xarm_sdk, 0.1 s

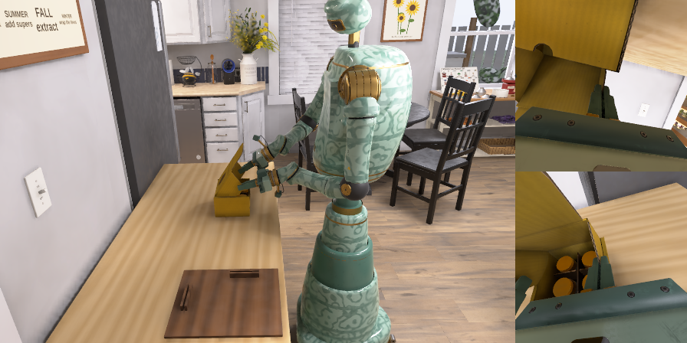R 450 -63 995, 84 8 -53, 9 -100 0, 2. L 432 91 990, 96 8 -25, -9 100 -1, 2. Base. Camera 238 1349 1597, 9 -91 -39, -100 -9 -3
right.set_servo_cartesian([450.3, -63.2, 994.9, -179.8, -57.9, 4.9])
right.set_gripper_position(15)
left.set_servo_cartesian([432.2, 91.4, 990.0, -177.9, 75.4, -172.8])
left.set_gripper_position(16)
base.move(0.0, 0.0, 0.0)

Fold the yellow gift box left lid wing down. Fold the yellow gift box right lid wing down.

right.set_servo_cartesian([449.8, -65.0, 991.6, -180.1, -57.2, 4.8])
right.set_gripper_position(123)
left.set_servo_cartesian([431.6, 92.2, 989.0, -177.1, 75.0, -171.8])
left.set_gripper_position(3)
